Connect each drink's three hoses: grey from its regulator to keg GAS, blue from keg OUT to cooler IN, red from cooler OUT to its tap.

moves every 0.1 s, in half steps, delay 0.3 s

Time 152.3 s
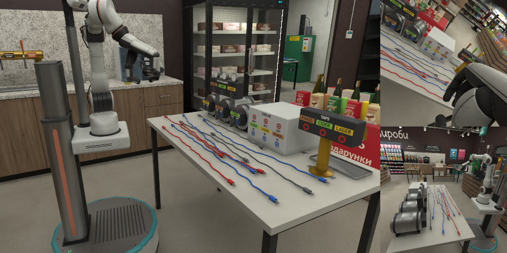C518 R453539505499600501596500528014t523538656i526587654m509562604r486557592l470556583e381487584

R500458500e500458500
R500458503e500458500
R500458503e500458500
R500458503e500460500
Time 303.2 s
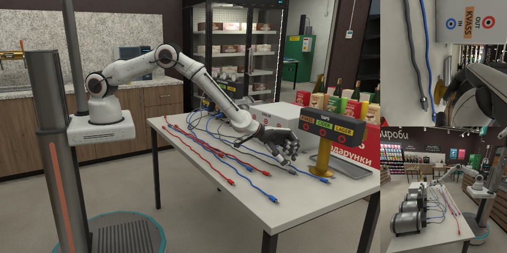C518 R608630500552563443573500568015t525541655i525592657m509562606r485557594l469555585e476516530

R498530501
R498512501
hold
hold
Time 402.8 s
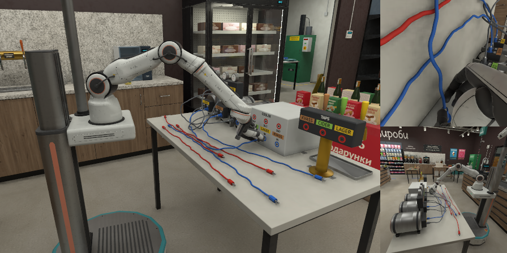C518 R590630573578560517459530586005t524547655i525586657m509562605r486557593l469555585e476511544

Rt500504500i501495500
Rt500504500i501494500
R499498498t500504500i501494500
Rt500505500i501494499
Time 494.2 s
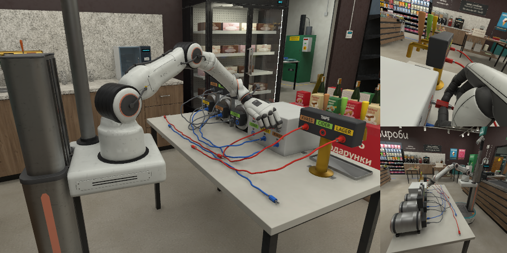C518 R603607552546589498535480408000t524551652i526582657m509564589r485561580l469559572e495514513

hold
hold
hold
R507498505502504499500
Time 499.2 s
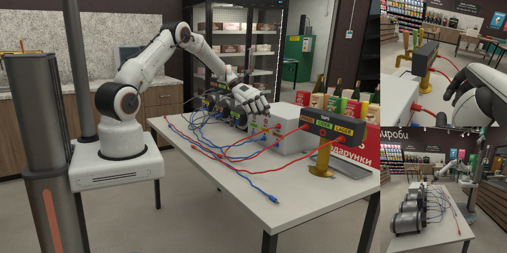C518 R585589559547588497530481407015t524541655i524592657m509562605r486557594l470555584e481494519

B499526499
hold
hold
hold
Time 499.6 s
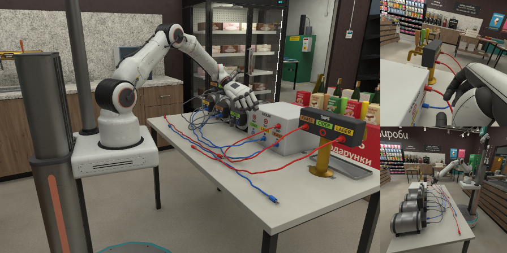C518 R579589577547588495530480407015t524541655i524592657m509562605r486557594l470555584e476494536

hold
hold
hold
hold
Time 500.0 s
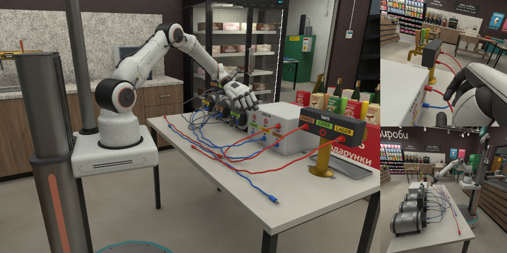C518 R580589576547588496530480407015t524541655i524592657m509562605r486557594l470555584e476494536

R497498497500498500500
R486504496501492502500
R473510497501482502500
R459514496503472503500
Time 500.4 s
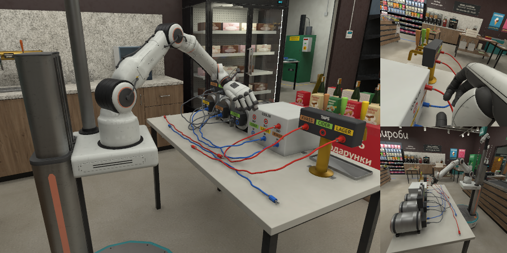C518 R579589576547588496530480407015t524541655i524592657m509562605r486557594l470555584e476494536

R449518496503466503500
R445520494503464503500
R445520492504464505500
R447520490504464505500
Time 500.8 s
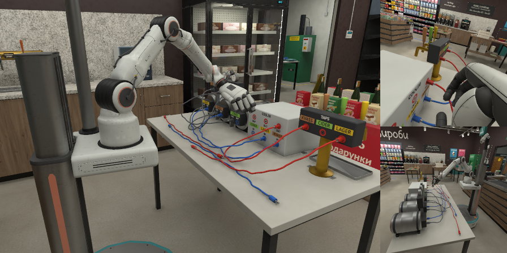C518 R571592576545589506548482414015t524541655i524592657m509562605r486557594l470555584e470485531

R447520487504464505500
R449520486504464505500
R449520483504464505500
R450522482504464505500
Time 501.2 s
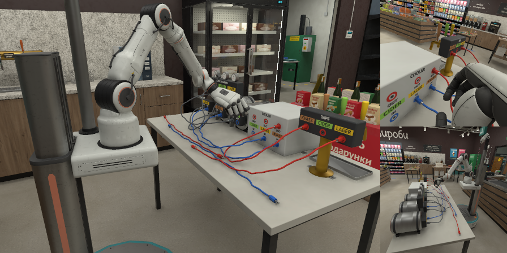C518 R561597576540590518568485428015t524541655i524592657m509562605r486557594l470555584e464477525

R450522482504462505500
R450520482504462505500
R453520482504464505500
R455520481503466503500
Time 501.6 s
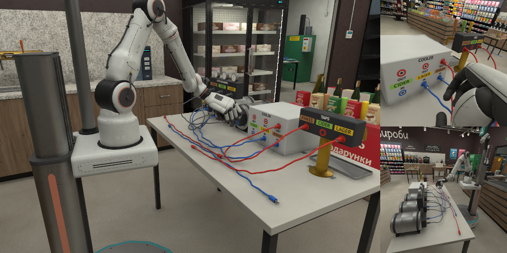C518 R548603574528591531588489453015t524541655i524592657m509562605r486557594l470555584e458469515

R459518483504468502500
R460518484505468503500
R461518486504468505500
R461516486504468505500
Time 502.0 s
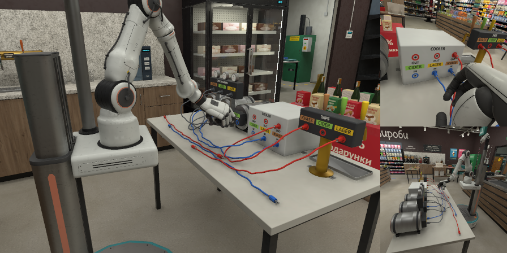C518 R537608571517591539597492477015t524541655i524592657m509562605r486557594l470555584e456466509

R461516486504470505500
R461518486503470503500
R461518486504466502500
R460518487505466503500
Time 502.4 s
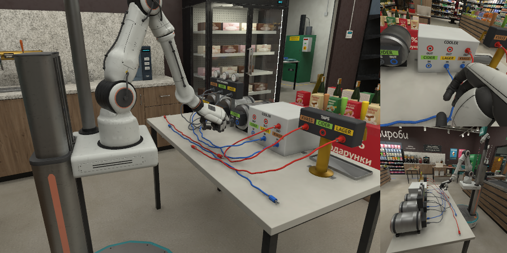C518 R527612568504590543600496500015t524541655i524592657m509562605r486557594l470555584e458465505

R457520487505464506500
R454524487505462506500
R460534487504462505500
R467546489505464503500
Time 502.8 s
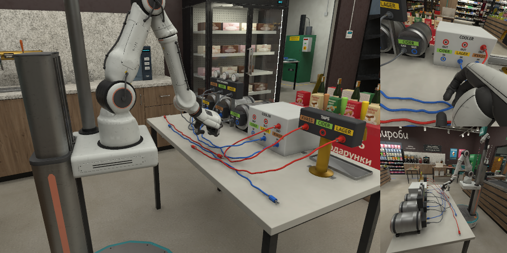C518 R517617565490589544597498526015t524541655i524592657m509562605r486557594l470555584e462466503

R482552494505472503500
R496550498504482502500
R503532500
R503510500501498502500
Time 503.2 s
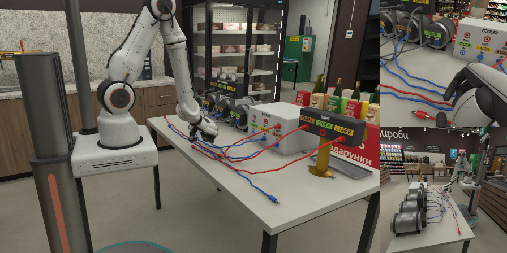C518 R508627562477588541587500549015t524541655i524592657m509562605r486557594l470555584e474472504

hold
hold
R499498498
hold
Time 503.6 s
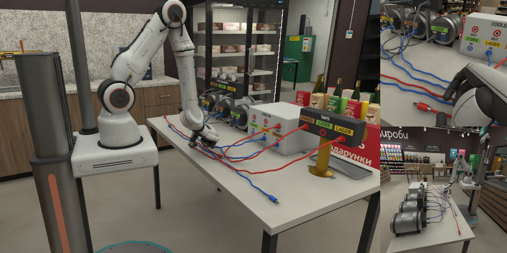C518 R508631563474587541585500553015t524541655i524592657m509562605r486557594l470555584e479476505

R495502507
R485512523
R476522536
R470532545
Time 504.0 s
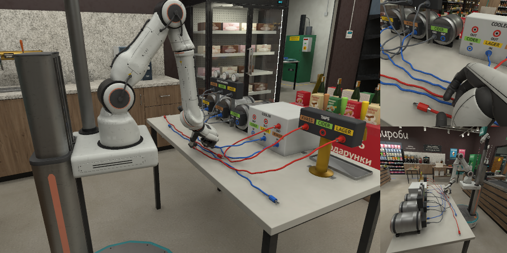C518 R508631563474587541585500553015t524541655i524592657m509562605r486557594l470555584e479476506

R473536539502502499500
R486534520
R495524504
R500512497
